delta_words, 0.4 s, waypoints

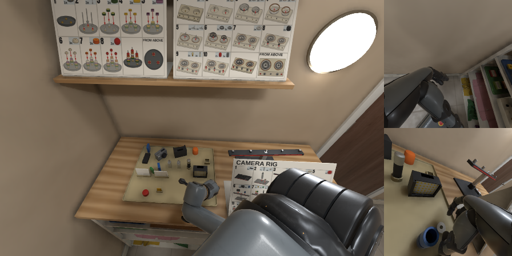R 77 741 326, -1 100 0, 75 0 66, 24, tips 17 19 107, 26 74 109, 6 44 74, -13 40 67. L -358 929 -129, 41 60 69, 81 -59 3, 96, tips 17 13 122, 29 -106 123, 6 -107 125, -18 -107 121. Base. Head -40 42. Camera 1654, 0 67 74, 100 0 0

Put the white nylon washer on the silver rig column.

R left 1 down 33 tipnear 1 open 1t500500500i500501500m500500501r500500500 L right 0 B500500500
